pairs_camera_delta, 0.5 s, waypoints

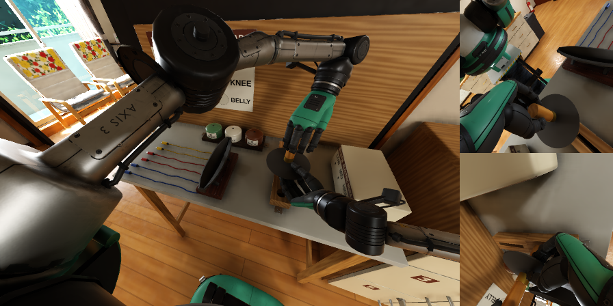R 191 53 461, -31 -68 66, 14 66 74, 11, tips 15 27 124, 22 53 126, 4 53 124, -12 49 121, -28 50 110. L 175 -26 421, 7 70 71, 66 -57 49, 21, tips 15 -28 124, 22 -66 125, 4 -63 125, -12 -59 121, -28 -60 109. Base. Camera 465, -5 -71 -70

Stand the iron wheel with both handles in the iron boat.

R: position x=+0 y=+0 z=+1 rotation rx=-0.1 ry=+0.1 rz=-0.1 grip=-11 thumb thumb_x=+1 thumb_y=+26 thumb_z=-9 index index_x=-2 index_y=-12 index_z=-5 middle middle_x=+0 middle_y=-2 middle_z=-1 ring ring_x=+1 ring_y=-3 ring_z=-1 little little_x=+0 little_y=+0 little_z=+0 | L: position x=-1 y=+0 z=+3 rotation rx=-3.1 ry=-37.3 rz=-37.6 grip=+12 thumb thumb_x=+1 thumb_y=+7 thumb_z=+0 index index_x=+0 index_y=-7 index_z=+0 middle middle_x=+0 middle_y=-8 middle_z=+0 ring ring_x=+0 ring_y=-8 ring_z=+0 little little_x=+0 little_y=-8 little_z=+0 | base forward=+0 left=+0 turn_left=+0.0
